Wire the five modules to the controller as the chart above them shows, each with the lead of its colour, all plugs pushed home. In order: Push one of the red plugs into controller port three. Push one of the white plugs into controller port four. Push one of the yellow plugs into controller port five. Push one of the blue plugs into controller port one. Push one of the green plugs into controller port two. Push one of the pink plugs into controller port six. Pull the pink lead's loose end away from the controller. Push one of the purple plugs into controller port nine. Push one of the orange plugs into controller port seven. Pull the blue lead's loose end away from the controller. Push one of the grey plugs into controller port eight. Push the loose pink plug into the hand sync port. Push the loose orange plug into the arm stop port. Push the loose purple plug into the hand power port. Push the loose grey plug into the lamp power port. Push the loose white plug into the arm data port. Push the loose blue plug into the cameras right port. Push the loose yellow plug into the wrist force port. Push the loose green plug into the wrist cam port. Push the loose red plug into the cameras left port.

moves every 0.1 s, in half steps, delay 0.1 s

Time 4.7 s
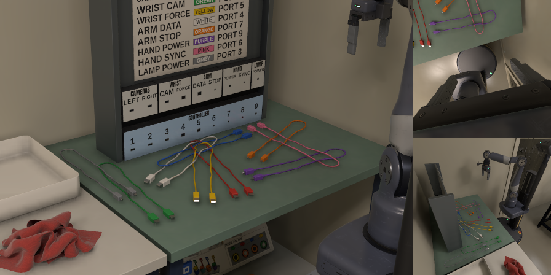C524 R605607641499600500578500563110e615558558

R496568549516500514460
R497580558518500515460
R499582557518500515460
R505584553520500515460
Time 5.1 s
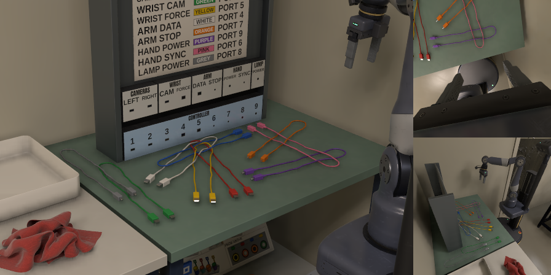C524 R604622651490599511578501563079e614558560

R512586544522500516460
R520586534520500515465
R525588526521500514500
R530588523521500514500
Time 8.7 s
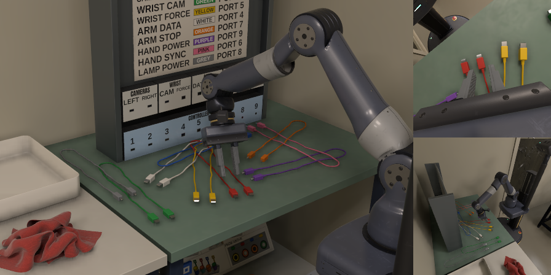C524 R520685612516587453405500468028e564585597

hold
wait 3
R504498499
hold
hold
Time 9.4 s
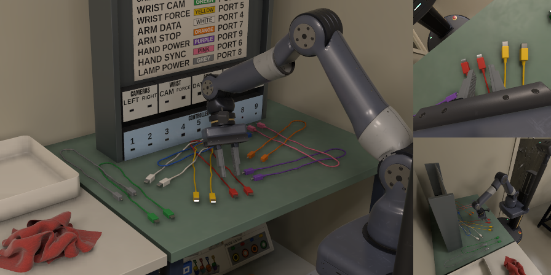C524 R520685613516587453405500468028e564585597

hold
R505514491506502502500
R510528484511504504500
R508532482
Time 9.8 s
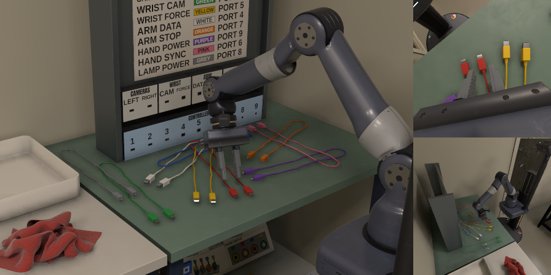C524 R521688611514588455405500469028e565585596

R506530483
R505526487
R505516491
R504508495
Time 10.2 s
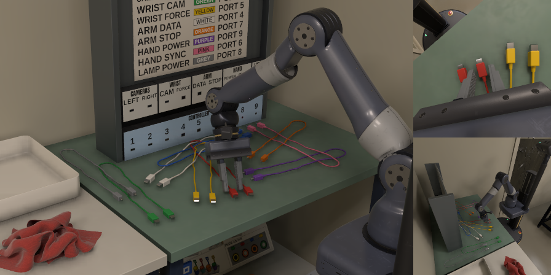C524 R522694608513589457405500470028e564585595

hold
hold
R502498501500500500472
hold
hold
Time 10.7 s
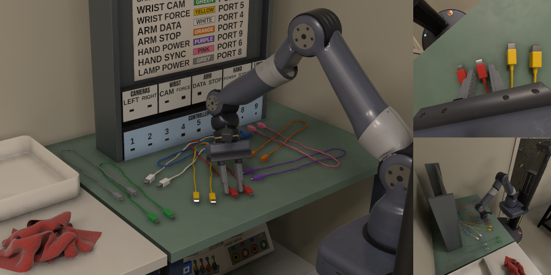C524 R522695608513589457405500470026e563585595

hold
hold
R502492501
R502484501
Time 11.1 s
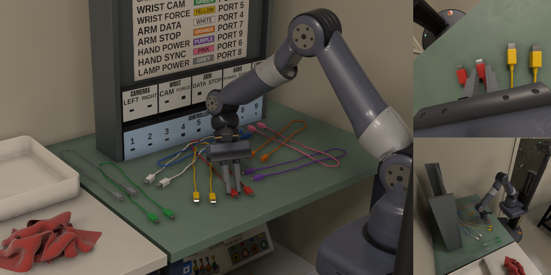C524 R522695608514589457405500470016e563585595

R501472504
R500462506
R500458506
R501466504
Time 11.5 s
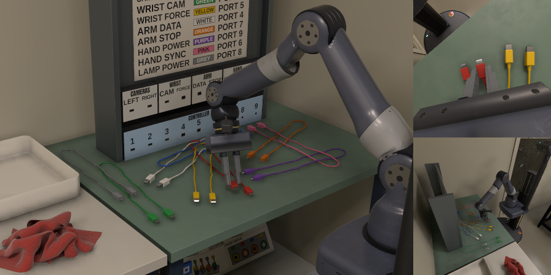C524 R522688609513589457405500470016e565583594

R501480503
hold
hold
hold
R486498516502526501500
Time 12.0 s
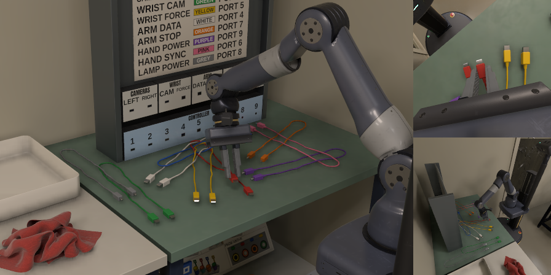C524 R522685610514589457405500470016e567581593

R472498533502552501500
R469498540500562500500
R469498542499562502500
R467496541501562503500
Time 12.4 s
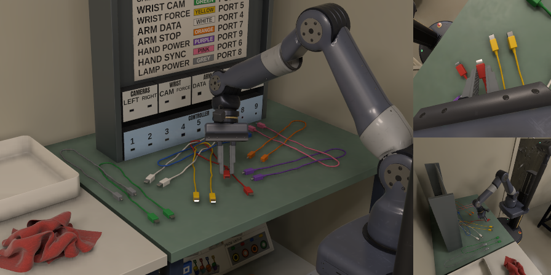C524 R517685615500589455400501500016e568582597

R467496541502562501500
R468496544500562500500
R468496544500560500500
R470496545502560501500
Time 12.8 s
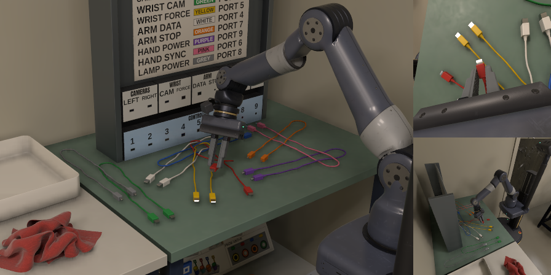C524 R509684625480589460411500546016e570583600

R470496545502562501500
R470496545502562501500
R470496545502560501500
R472496545502560501500
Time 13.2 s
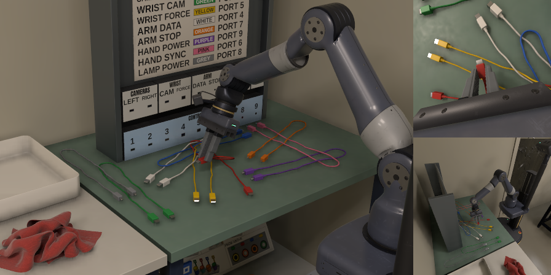C524 R502684635464590474441500581016e571583601

R474496546502562501500
R474496546502562501500
R473496548502562501500
R473496548499562502500
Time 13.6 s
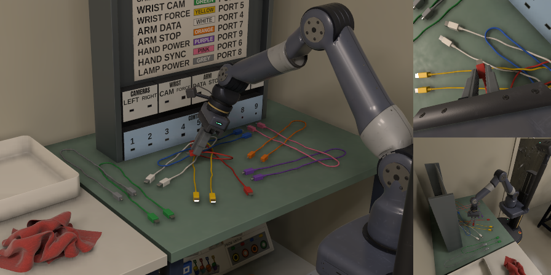C524 R496683645457590493483500599016e570583600

R475496547499562502500
R475496547502562501500
R476498545502562501500
R479504543500562500500
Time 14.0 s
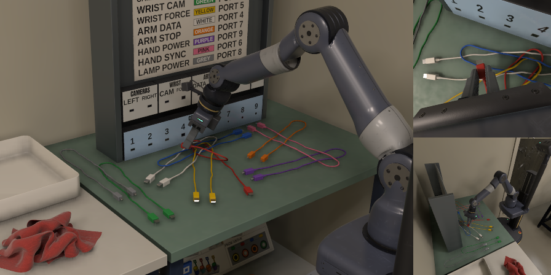C524 R490683655458590513529500596016e567585599

R479512541500562500500
R479520541500560500500
R479522537502554501500
R485514526502534501500
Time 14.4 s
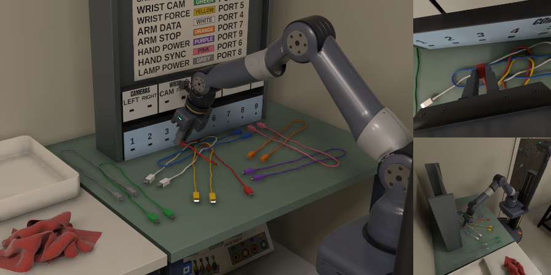C524 R484686665468590530568500573016e560591600

R490502516
hold
hold
hold
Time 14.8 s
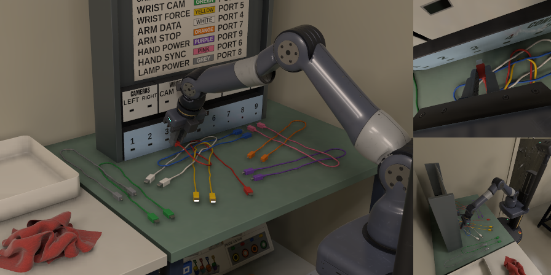C524 R482688669473590535578499562016e557596602

R498500506499500502500
R494502511
R494502513499502502500
R494502511
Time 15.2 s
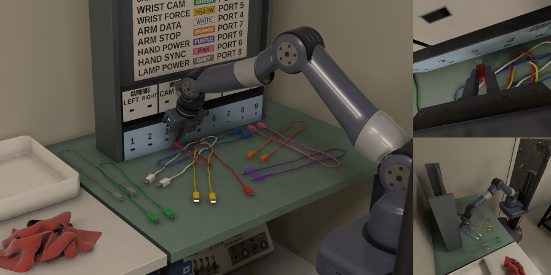C524 R481688670472590535578500562016e556597602

R494500511499500502500
R494498513
R494498513
R491498514
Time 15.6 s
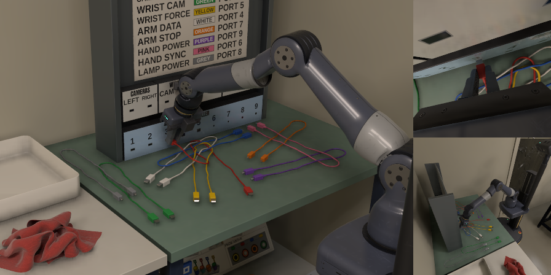C524 R479689673472590534578501562016e555600604

R488498515
R488498517
R492498512
hold
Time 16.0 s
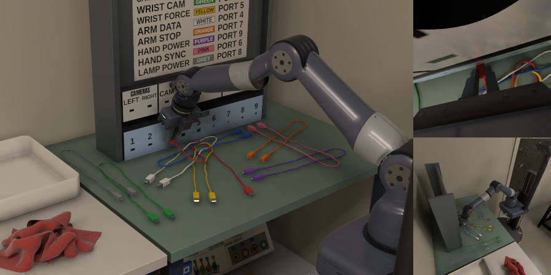C524 R478689674473590533578501562016e554603605

R499498502
R505498498
R506498496
R506498496
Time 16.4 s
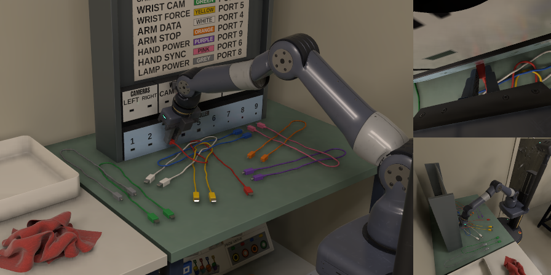C524 R478689674471589534578501562016e554602605

hold
hold
R505498498500500500514
R503498499500500500511
hold
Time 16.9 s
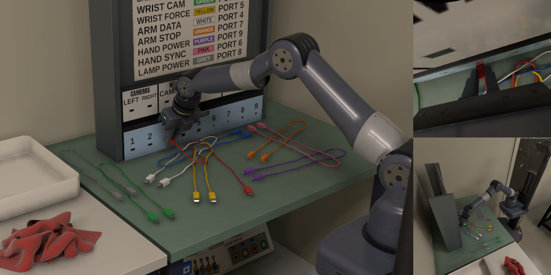C524 R478689674471589535578501562019e554601605

hold
hold
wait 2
R512466485500498500500
R517440470500490500500
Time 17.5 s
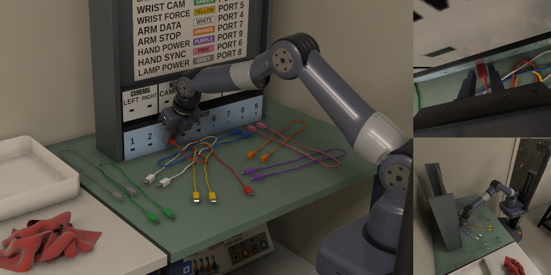C524 R478688674471589535578501562027e554602605

R508446458500468500500
R493478453500446500500
R485492452500436500500
R485494452500434500500
